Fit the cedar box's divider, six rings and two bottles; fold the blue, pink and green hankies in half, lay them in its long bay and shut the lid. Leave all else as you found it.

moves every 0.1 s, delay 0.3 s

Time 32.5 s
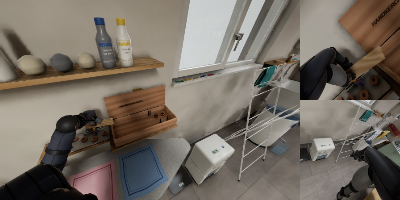C535 R649538237500600500543500590096t515488623i521606624m504606625r487607622l472604602e632557176 L424617357496596527512528405001t515463624i520447626m504448624r487450621l473443609e408628262 E526534

L535498505497515499500
L534499509498516500500
L532500512499516500500
L531500514499516500500
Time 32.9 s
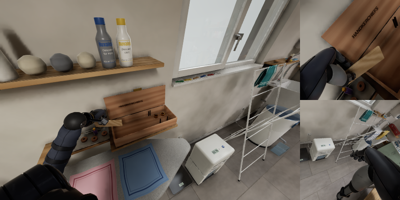C535 R649538237500600500543500590096t515488623i521606624m504606625r487607622l472604602e632557176 L439616358502597524491524403001t515463624i519447626m504448624r487450621l473443609e405625269 E526534

L530500515498516500500
L530501515498515500500t500480492i500514494m501504498r501503499
L531501516499515500500
L531500516499516500500
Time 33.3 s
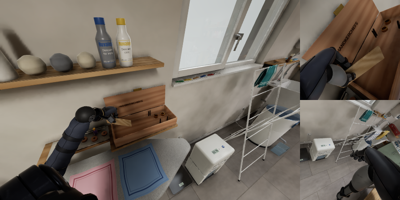C535 R649538237500600500543500590096t515488623i521606624m504606625r487607622l472604602e632557176 L453616364506598520468521408001t515463624i519447626m504448624r487450621l473443609e404622279 E526534

L531500515499516500500
L531501515499516500500
L531500516499515500500
L531500516499515501500
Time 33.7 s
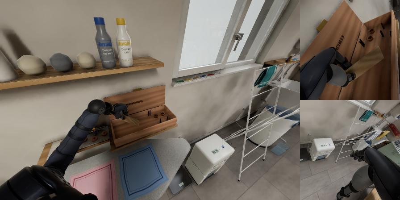C535 R649538237500600500543500590096t515488623i521606624m504606625r487607622l472604602e632557175 L467617370509598516447518417001t514463624i519447626m505448624r488450621l473443609e406618291 E526534

L532501517499516500500
L533502518498516500500
L533503520498515500500e531496527
L533503521499515500500
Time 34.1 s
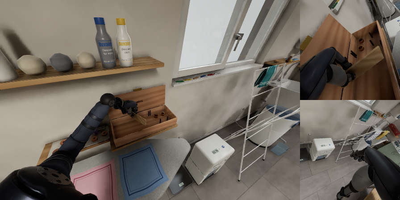C535 R649538237500600500543500590096t515488623i521606624m504606625r487607622l472604602e632557175 L480617377511599511428516432001t514463624i519447626m505448624r488450621l473443609e413614304 E526534

L533504521499514499500
L530503520499513499500
L526503517499511500500
L522503515499510500500
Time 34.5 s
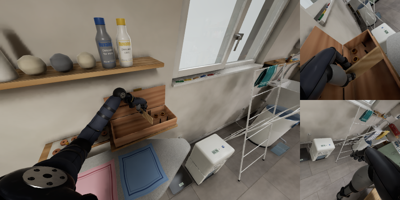C535 R649538237500600500543500590096t515488623i521606624m504606625r487607622l472604602e632557176 L493619385512599506416514447001t514463624i519447626m505448624r488450621l473443609e423612313 E526534

L518502512500508500500
L515501510500506500500
L511501507500505500500
L508501505500504499500
